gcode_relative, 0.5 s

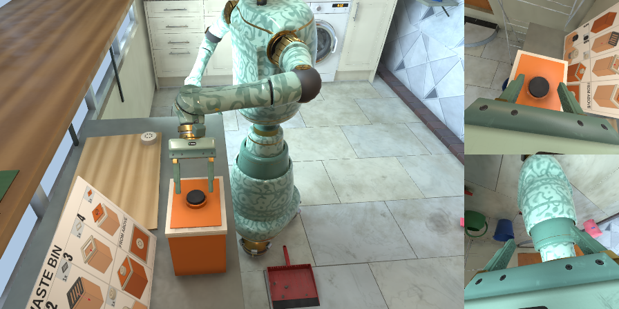R 189 -255 689, -33 55 -77, -87 -50 1, 110. L 515 612 1097, 20 64 -74, 96 -29 0, 67. Base. Camera 637 1172 1672, -28 -72 -64, -93 36 1

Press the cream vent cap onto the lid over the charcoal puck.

T2 G91 G1 X12.2 Y-97.0 Z4.2 A-5.1 B1.5 C-10.3 S82.2
